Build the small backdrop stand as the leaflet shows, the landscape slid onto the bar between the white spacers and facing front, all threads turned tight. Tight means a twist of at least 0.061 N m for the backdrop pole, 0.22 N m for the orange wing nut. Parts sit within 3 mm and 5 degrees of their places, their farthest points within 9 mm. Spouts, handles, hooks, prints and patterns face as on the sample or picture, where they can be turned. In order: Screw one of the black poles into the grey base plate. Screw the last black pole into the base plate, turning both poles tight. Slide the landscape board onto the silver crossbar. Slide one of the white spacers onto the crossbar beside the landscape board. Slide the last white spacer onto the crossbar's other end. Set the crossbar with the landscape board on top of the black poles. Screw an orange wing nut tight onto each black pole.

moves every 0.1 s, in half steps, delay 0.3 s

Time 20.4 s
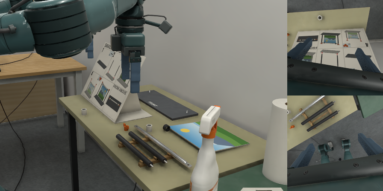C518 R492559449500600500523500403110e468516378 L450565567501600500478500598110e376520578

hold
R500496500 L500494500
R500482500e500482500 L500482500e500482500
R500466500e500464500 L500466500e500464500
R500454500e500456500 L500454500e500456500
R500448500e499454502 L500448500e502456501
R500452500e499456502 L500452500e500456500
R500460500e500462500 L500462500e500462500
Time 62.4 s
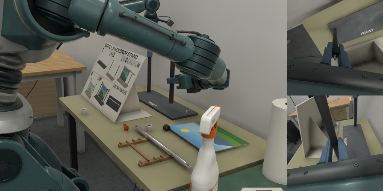C518 R525580539438524575577499564015e530538434 L509575610500600500486500401015e437529590

L500500500499594499500
L500500500499594499500
L500500500499594499500
L500500500497594500500
L500500500499594501500
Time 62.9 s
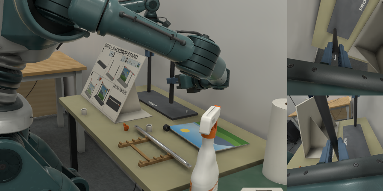C518 R525580539438524575577499564015e530538434 L509575610500600500415500447015e437528591

L500500500500594500500
L500500500500594500500
L503500500500594500500
L503500500500594500500
L501502499499596499500
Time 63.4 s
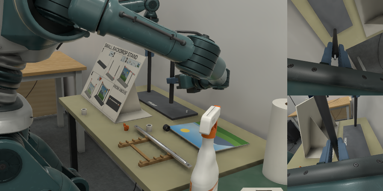C518 R525580539438524575577499564015e530538434 L509575610500600500409500541015e436526591

R500500500 L501502499499596499500
L501502499499594499500
L501500499499592499500
L501500499499594499500
L501500499499596499500
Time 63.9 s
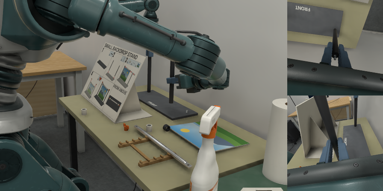C518 R525580539438524575577499564015e530538434 L509575610500600500468500595015e436525592

L501500499499594499500
L501500499499594499500
L501500499499594499500
L501500499499594499500
L501502499497594500500
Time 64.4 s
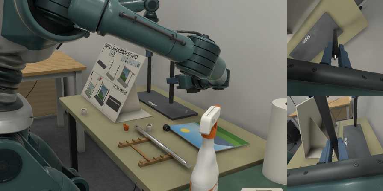C518 R525580539438524575577499564015e530538434 L509575610500600500553500585015e435524592

L500502497499594501500
L500502497500594500500
L500502497500594500500
L499500499500596500500
L499500499499596499500
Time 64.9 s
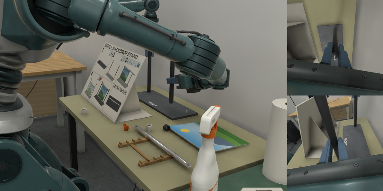C518 R525580539438524575577499564015e530538434 L509575610500600500600500502015e435523592

L499500499499594499500
L499500499499594499500
L499500499497590500500
L499500499499562501500
L499500499500524500500
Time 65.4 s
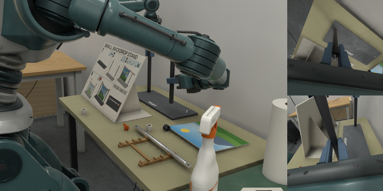C518 R525580539438524575577499564015e530538434 L509575610501600500564500423015e435522593

hold
hold
L497500500499500501514
L497500500499492501500
L497500500500452500500
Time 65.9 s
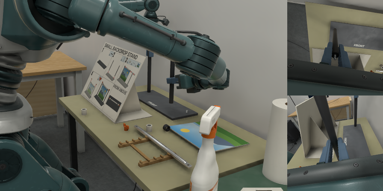C518 R525580539438524575577499564015e530538434 L509575610500600500540500408015e435522593

L500500500501412501500
L500502500501396501500
L500502500500392500500e500502500
L500500500500392500500
L499498501500390500500
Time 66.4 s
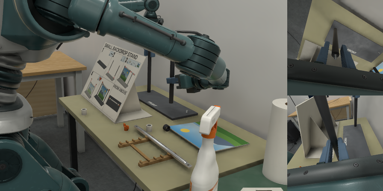C518 R525580539438524575577499564015e530538434 L509575610500600500575500434029e436523592

L500500500501390501500
L501500501501392501500
L501500499500392500500
L499500499500392500500e500504500
L500500500500392500500
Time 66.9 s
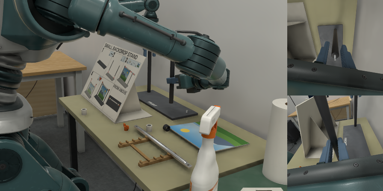C518 R525580539438524575577499564015e530538434 L509575610500600500595500531029e436525592

L500500500500392500500
L500500500501392501500
L500500500501394501500
L500500500500392500500
L500500500500392500500e501504499
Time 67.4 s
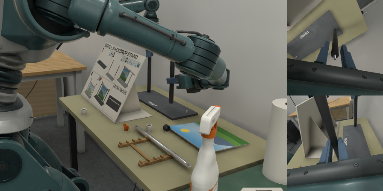C518 R525580539438524575577499564015e530538434 L509575610500600500512500599029e436527591

L500500500500392500500
L500500500500392500500
L500500500500390500500
L500500500501392501500
L500500500501392501500
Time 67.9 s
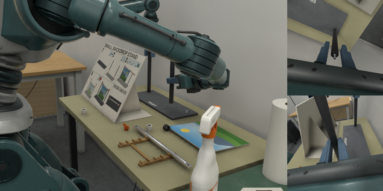C518 R525580539438524575577499564015e530538434 L509575610500600499421501561029e437529590

L500500500500390500500e501506496
L500500500500392500500
L500500500500400500500
L500500500500436500500
hold
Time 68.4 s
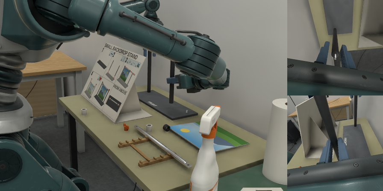C518 R525580539438524575577499564015e530538434 L509575610500600499404500473029e438532589

hold
hold
L500500500500500500479
hold
hold
hold
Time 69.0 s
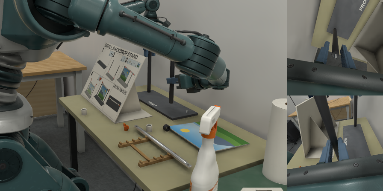C518 R525580539438524575577499564015e530538434 L509575610500600499421500439029e438533588

hold
hold
L500500500500524500500
L500500500500568500500
L500500500500598500500
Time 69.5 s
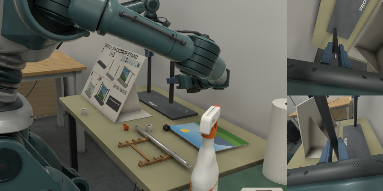C518 R525580539438524575577499564015e530538434 L509575610500600499421500439015e438533588

L500500500500606500500
L500500500500608500500e497484508
L500500500500608500500
L500500500500606500500
L500500500500608500500
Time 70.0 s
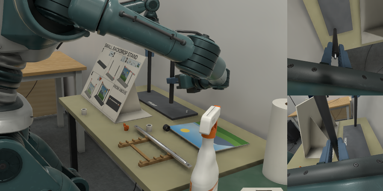C518 R525580539438524575577499564015e530538434 L509575610500600500402500519015e437530589

L500500500500608500500
L499500499500608500500
L499500499499606501500
L499502501499606501500
L497502500499608501500e497486506
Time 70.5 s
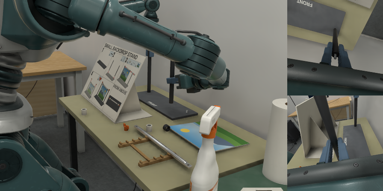C518 R525580539438524575577499564015e530538434 L509575610500600500457500590015e437529590

L497502500499608501500
L499502501499608501500
L500500500500486500500
hold
hold
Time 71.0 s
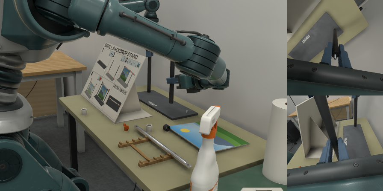C518 R525580539438524575577499564015e530538434 L509575610500600500553500585015e436526591

hold
hold
L503500500499540499500
L503500500499572499500
L503500497499552499500
L503500497499520499500
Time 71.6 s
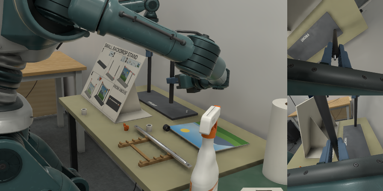C518 R525580539438524575577499564015e530538434 L508575610500600500539500592015e436526591

hold
hold
L501500499500502500515
hold
hold
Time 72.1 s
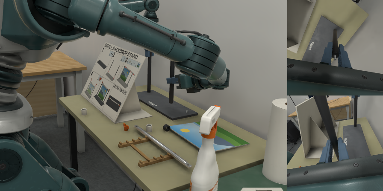C518 R525580539438524575577499564015e530538434 L509575610500600500568500573015e436526592

hold
hold
hold
L500466500
L500434497500496500508
L500422477500482500500e504466507
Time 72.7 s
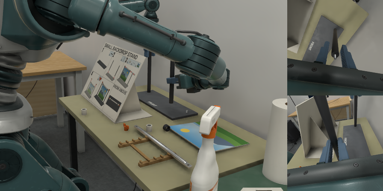C518 R525580539438524575577499564015e530538434 L509575610500600500569500573030e436526591

L504432453500464500500
L510454428500438500500
L515476405500414500500
L520484398500402500500
R500500500 L525480401500398500500
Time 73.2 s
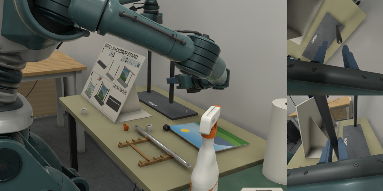C518 R525580539438524575577499564015e530538434 L510558603501600500552499585038e437520592

L527474402500394500500
L527468405500394500500e547500467
L527466408499396499500e541476476
L527464411499396499500e537448483
L525466412500396500500e534432483
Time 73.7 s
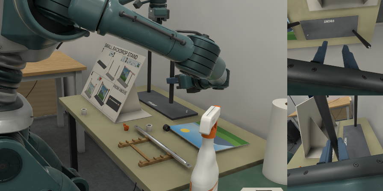C518 R525580539438524575577499564015e530538434 L516552575500600500462500592038e448524585

L525470409500396500500e534426477
Re500498500 L525480404499394499500e534422472
L524492400499396499500e534434463
L515500428499426499500e524464470
L506500472499470499500e508490489
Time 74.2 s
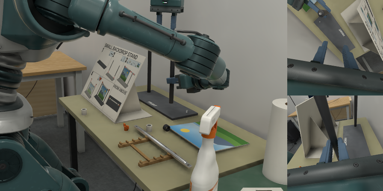C518 R525580539438524575577499564015e530538434 L523544552500600501404500529038e456510580

Le500500500
hold
L500502500500500500500
L503524497
L506556494
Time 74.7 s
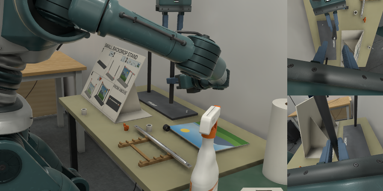C518 R525580539438525575577499564015e530538434 L526543538500600500403500476038e461501574

L507566496
L506554497
L503544500
L500542500
L499530501
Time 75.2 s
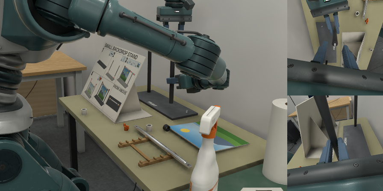C518 R525580539438524575577499564015e530538434 L527554537500600500403500476038e462507574

L500514500
L500504500
hold
L500500500500500500462
hold
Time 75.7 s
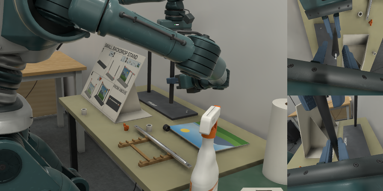C518 R525580539438524575577499564015e530538434 L527561537500600500403500476038e462511574

hold
hold
L500500500
hold
hold
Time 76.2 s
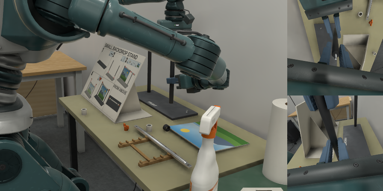C518 R525580539438524575577499564015e530538434 L527561536500600500403500476015e462511574

hold
R500500500500500500521
hold
hold
hold
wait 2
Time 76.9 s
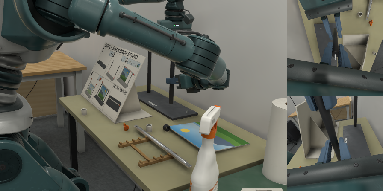C518 R525580539438524575577499564029e530538434 L527562537500600500403500476015e462511574

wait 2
L480500523
L469500545500492500500
L500508548500460500500
L542514537500428500500e517498483
L564518538500410500500
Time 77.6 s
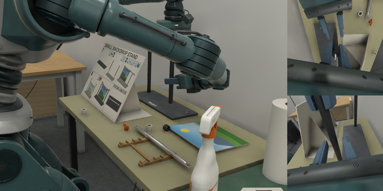C518 R525580539438524575577499564036e530538434 L525562540501600500403501475015e458511579

L559514542501414499500
L537510528500446500500
L513502510
L501500501501498499500
hold
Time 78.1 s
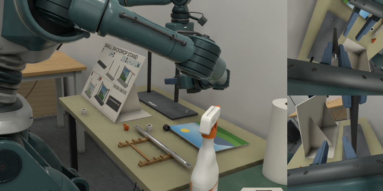C518 R525580539438524575577499564036e530538434 L536566551500600500440500420015e463512572

hold
L510504493
L521510487
L525514483
L524512484
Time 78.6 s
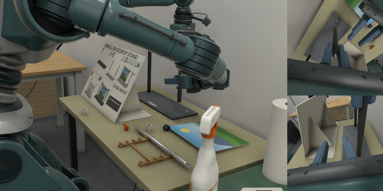C518 R525580539438524575577499564036e530538434 L536566552500600500442500418015e464513571

L523512486
L523512486499500499500
L514508491
hold
hold
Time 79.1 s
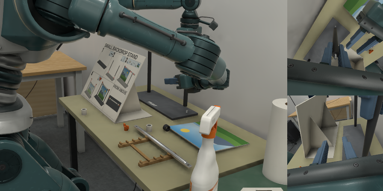C518 R525580539438524575577499564036e530538434 L543570548500600500442500418015e470514563

hold
L499504501
L497508500
L499508501
L500508500
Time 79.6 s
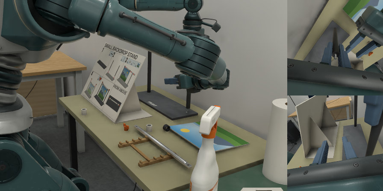C518 R525580539438524575577499564036e530538434 L544570547500600500442500418015e470514562

L500510500
L500510500
L500512500
L500500500
hold
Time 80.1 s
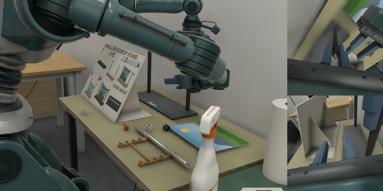C518 R525580539438524575577499564036e530538434 L544573547500600499442500418015e470515562

hold
hold
hold
hold
hold
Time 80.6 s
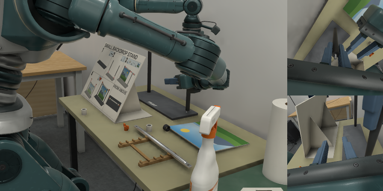C518 R525580539438524575577499564036e530538434 L544573547501600500442500418015e470515562

L500502500
hold
L500504500
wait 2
L501504499
L500504500
L497502500
hold
L500502503
L500504503
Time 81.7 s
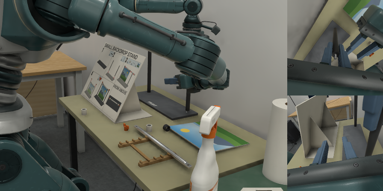C518 R525580539438524575577499564036e530538434 L544573547501600500442500418015e469516563

L501504501
L503502500
hold
L503502500
L503502497
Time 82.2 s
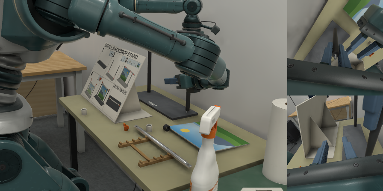C518 R525580539438524575577499564036e530538434 L544573547500600499442500418015e470516562

L500502497
hold
L499502499
L497502497
L496502499
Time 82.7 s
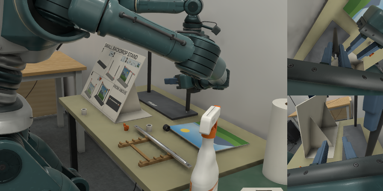C518 R525580539438524575577499564036e530538434 L544573547500600500442500418015e470515562

hold
L497504503
L499502504
hold
L499504504
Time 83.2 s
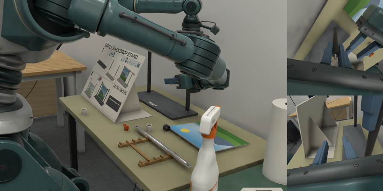C518 R525580539438524575577499564036e530538434 L543573547501600500442500418015e469516563

L499502504
L501502504
L503502506
L501500501
L500500500
